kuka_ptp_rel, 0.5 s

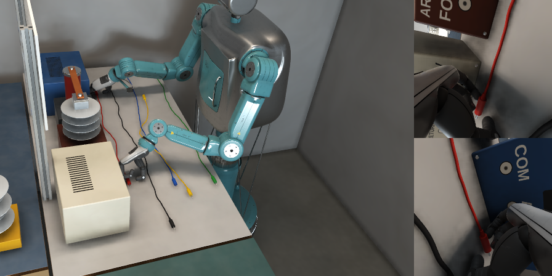R joints 17 12 -8 100 -18 -71 -3, 524 -343 -1, 4 -53 -85, 100 6 1, 19, tips 17 23 106, 17 71 107, 6 44 74. L joints 22 12 -22 98 -21 -76 7, 533 266 -1, 6 52 -85, -99 10 -1, 19, tips 17 -24 106, 17 -71 108, 6 -43 74. Torso joints 304. Base. Camera 873 1423 1158, -38 -70 -61, -92 38 13

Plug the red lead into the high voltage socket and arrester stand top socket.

R: PTP_REL {A1 0.85, A2 0.26, A3 -0.49, A4 -0.87, A5 0.19, A6 -0.02, A7 0.39}
R: GRIP(10.2)
R: SET_thumb({thumb_x 0.5, thumb_y 3.0, thumb_z 0.0})
R: SET_index({index_x 0.4, index_y -5.7, index_z -0.1})
L: PTP_REL {A1 0.80, A2 -0.54, A3 0.04, A4 -1.11, A5 -0.40, A6 -0.04, A7 0.32}
L: GRIP(9.0)
L: SET_thumb({thumb_x 0.5, thumb_y -2.0, thumb_z 0.0})
L: SET_index({index_x 1.2, index_y 6.7, index_z 0.0})
